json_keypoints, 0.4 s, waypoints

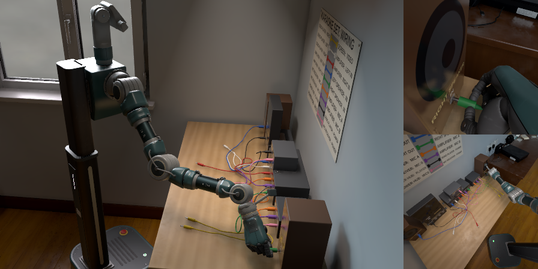R 172 -869 810, 36 -35 -86, -71 -71 0, 2, tips 18 35 106, 18 58 108, 6 45 62, -11 42 56, -22 42 51. Base. Camera -661 -1444 1767, 58 67 -46, 76 -65 2
{"arm": {"points": [128.8, -826.4, 913.2, 179.5, -861.1, 809.6, 164.1, -876.5, 809.5], "thumb": [17.5, 34.7, 105.6], "index": [18.3, 58.0, 107.8], "middle": [6.2, 45.0, 62.2], "ring": [-10.6, 42.4, 56.0], "little": [-22.1, 42.2, 50.8]}, "base": [0.0, 0.0, 0.000]}

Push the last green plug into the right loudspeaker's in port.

{"arm": {"points": [138.3, -831.8, 915.2, 188.6, -867.3, 811.7, 174.5, -881.4, 811.7], "thumb": [19.7, 53.0, 95.0], "index": [22.3, 38.1, 93.8], "ring": [-10.6, 43.4, 56.0], "little": [-21.6, 41.8, 50.8]}, "base": [-0.1, 0.1, -0.001]}
